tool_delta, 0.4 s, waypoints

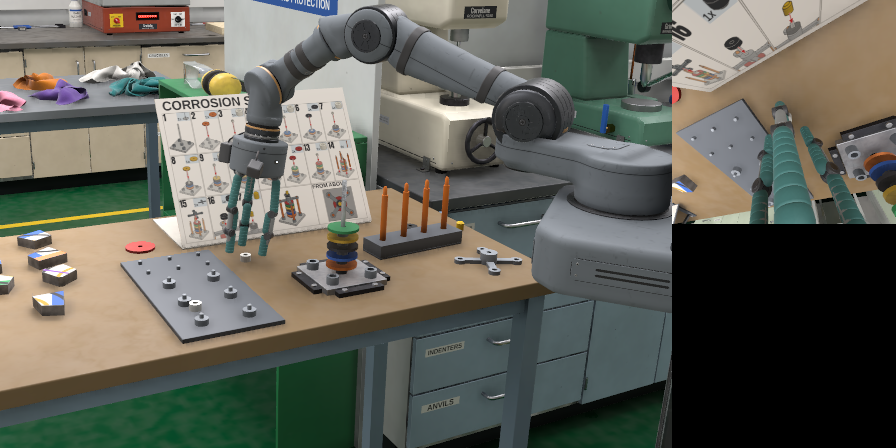R -151 567 1532, -14 99 -9, 71 16 68, 55. Camera 1401, 1 32 95, 100 -3 0

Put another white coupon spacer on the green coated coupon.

R500500500483496490500
